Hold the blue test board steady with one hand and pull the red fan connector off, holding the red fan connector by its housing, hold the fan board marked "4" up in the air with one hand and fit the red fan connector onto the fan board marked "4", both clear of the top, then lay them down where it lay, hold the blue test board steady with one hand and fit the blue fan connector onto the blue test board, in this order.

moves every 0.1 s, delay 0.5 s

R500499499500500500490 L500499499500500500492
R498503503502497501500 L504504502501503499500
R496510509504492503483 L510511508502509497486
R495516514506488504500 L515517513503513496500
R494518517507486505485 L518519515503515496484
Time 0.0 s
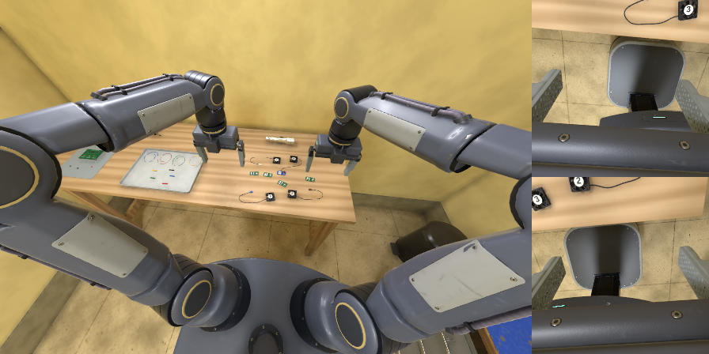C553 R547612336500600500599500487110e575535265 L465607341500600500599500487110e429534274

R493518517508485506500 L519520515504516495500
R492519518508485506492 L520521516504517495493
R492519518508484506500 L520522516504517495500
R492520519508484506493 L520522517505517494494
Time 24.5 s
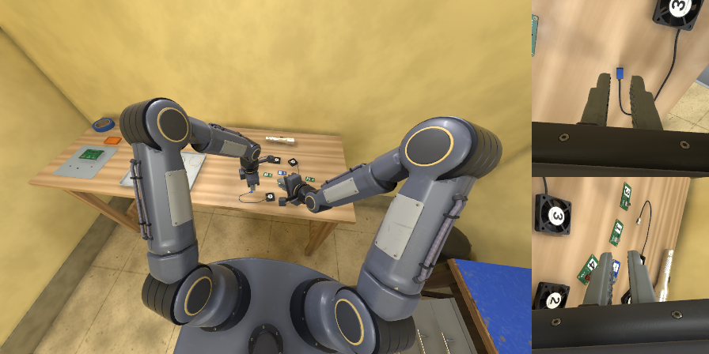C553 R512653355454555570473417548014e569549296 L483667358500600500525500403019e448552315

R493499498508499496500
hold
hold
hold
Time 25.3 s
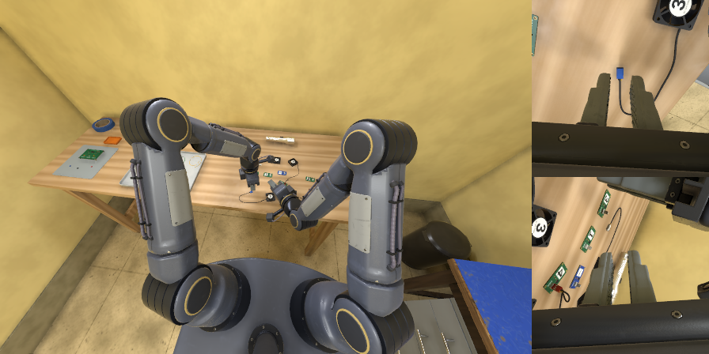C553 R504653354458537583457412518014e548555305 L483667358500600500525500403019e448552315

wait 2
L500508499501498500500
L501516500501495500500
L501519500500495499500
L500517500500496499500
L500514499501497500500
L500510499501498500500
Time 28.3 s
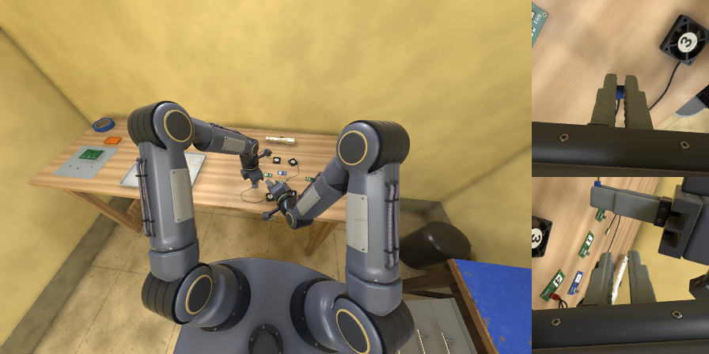C553 R500654355459537583457412518014e546557306 L487668360510599492553488416007e447556319

L509491506493483494500
L509490506493483494500
L508490506493484494500
L507490506494486495500
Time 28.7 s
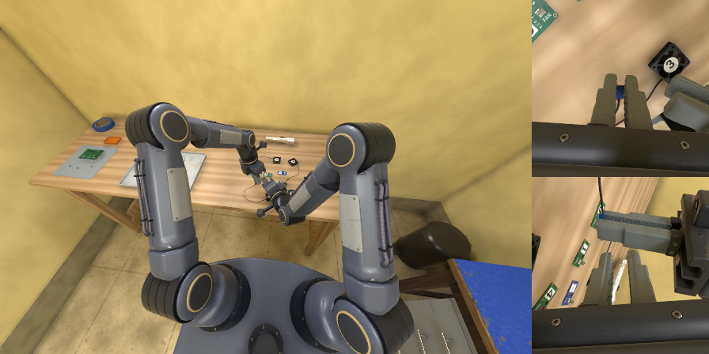C553 R496655359460537584456412518014e542558307 L490664363521597485570475433007e445558320

L507491506495487495500
L506493504496490496500
L503497501498495498500
hold
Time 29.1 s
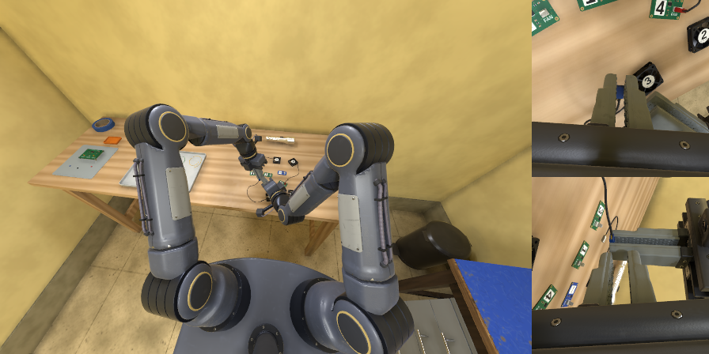C553 R496655359460537584456412518014e542558307 L494660366533593482581462454007e442559321

hold
L500499499500500500500
R499500501
R498502506502501500500
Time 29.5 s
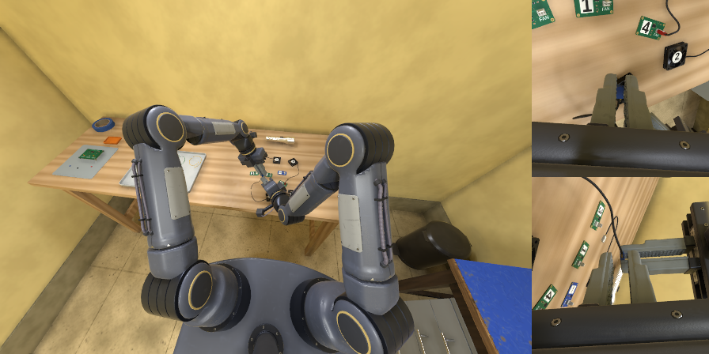C553 R496655359460537584456412518014e542558307 L496657368543589482585454473007e441560322

R496503509
R496503509502500500500
R497502507
R498502506
R498501504
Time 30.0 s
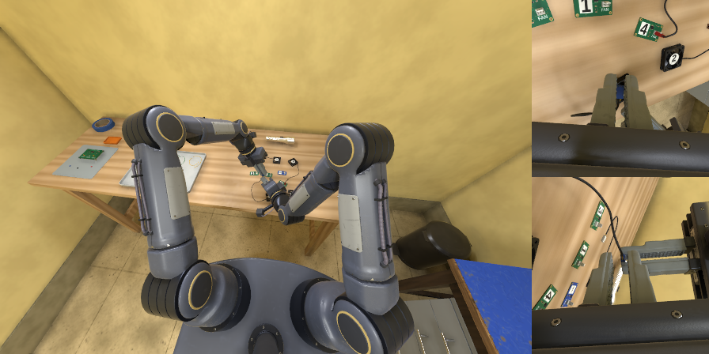C553 R496655360460537584456412518014e542559307 L497657368544588482585453475007e441561322

hold
hold
R500499499500500500486
hold
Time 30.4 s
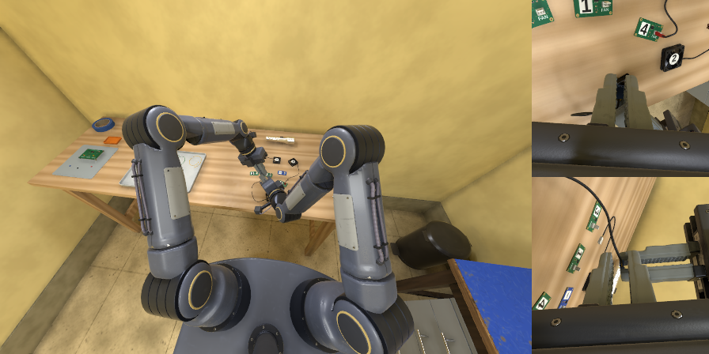C553 R494656363461534585456411516014e540561309 L497657368544588482585453474007e441561322

hold
hold
hold
hold
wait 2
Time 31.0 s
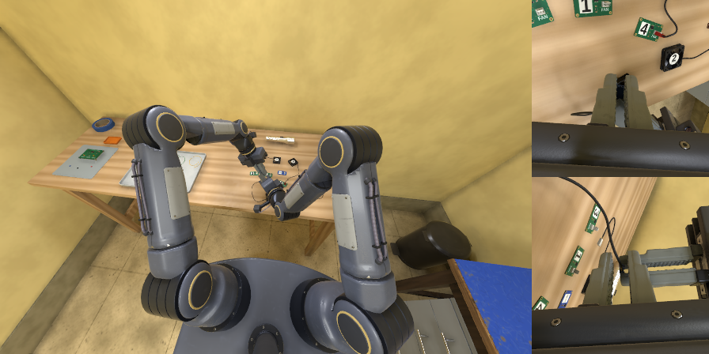C553 R494657365461535585456411516014e539562310 L497657368544588482585453474007e441560322

L500499499500500500513
hold
hold
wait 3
L501497502
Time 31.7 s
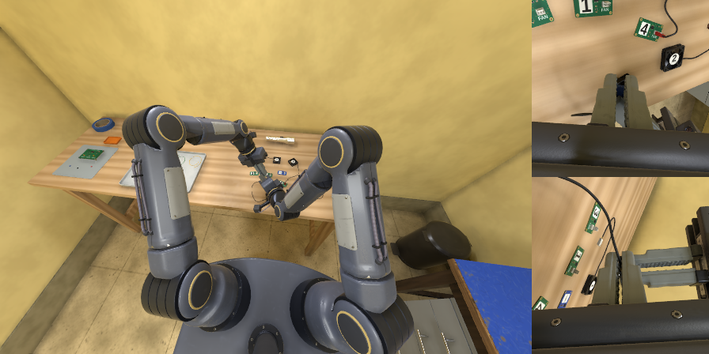C553 R494657365461535585456411516003e539562309 L497657368543588482585453474007e441560322

L500493507501501500500
R503500500497500501500 L500492510503504499500
R507501501492501504500 L502493510504507499500
R510502503488503507500 L504496509506510498503
R511502504486503508500 L507499507508512497500
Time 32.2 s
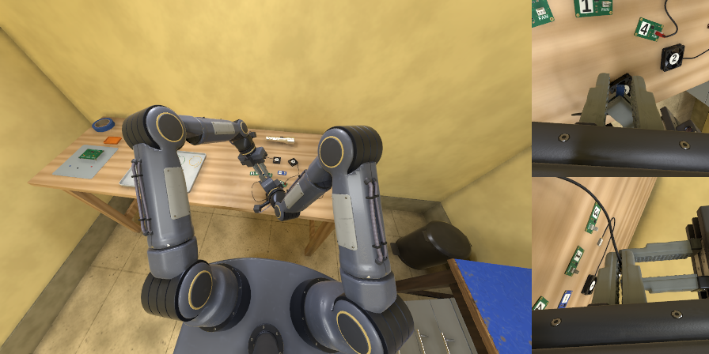C553 R494657365461535585456411516003e539562310 L497657368543588482585453475020e441560322

R511503504484503508500 L507502506509514497500
R512503504484503508500 L507503506509515497500
R511502504484503509500 L507503506509516497500
R512503503483503509500 L508504505510516497500
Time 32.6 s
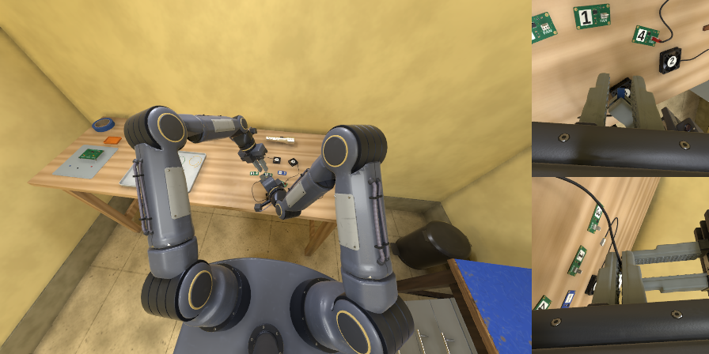C553 R495657365460538583459411521003e542561309 L497654372543588482583453469020e441561322

R512502503483503509500 L508503505510515497500
R511502503484503508500 L507503505509515497500
R511502504484503508500 L508503505509515497504
R511502504484503509500 L508504505510515497500
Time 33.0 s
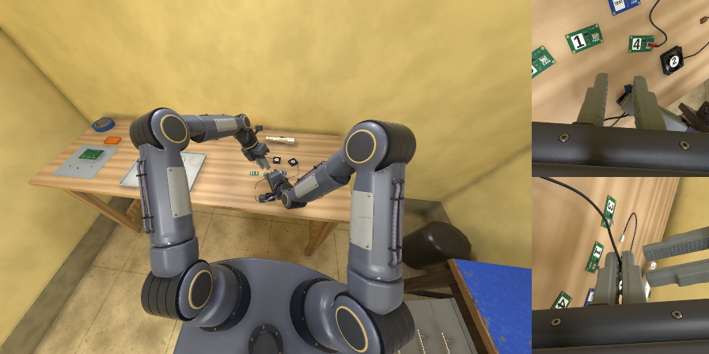C553 R499659367459551576470414542003e552558307 L499655376544589484572455448023e441564324

R512501503484503509500 L508503505510515497505
R512501503484503509500 L508503505510516497500
R511501503484503509500 L508503505509516497500
R511501504483503509500 L507503505509516497500
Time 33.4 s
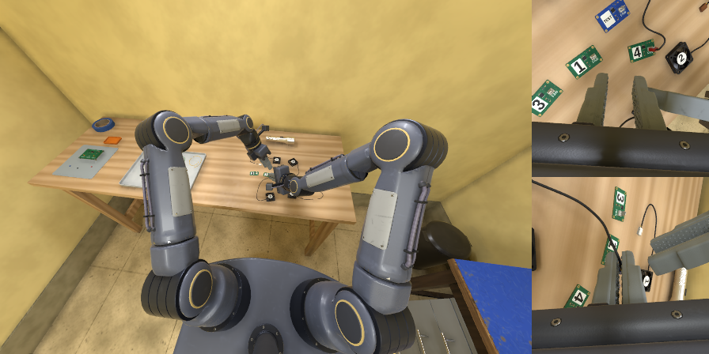C553 R504660369455562564483424563003e565558306 L502657378544589486556461427023e441567327

R510501503484502509500 L507503504509515497500
R510501503484503509500 L507503505510515497503
R511501503483503509500e512515504 L508503505510515497500
R510500503484503508500e508513504 L508503505509515497500
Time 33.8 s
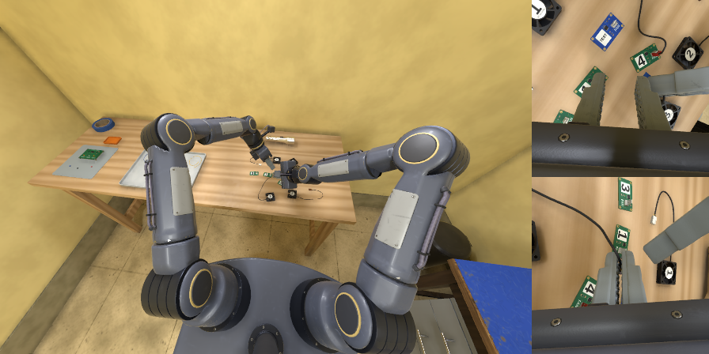C553 R509661371449570550495439579003e578562306 L506658381545588489536470412028e441570329

R510500503484503508500e508515505 L508504505509515497500
R510500503484503508500e507517506 L508505504508513497500
R509499503485503508500e505516506 L509506502507510498500
R509500503487503508500e503515506 L509508501505508498500
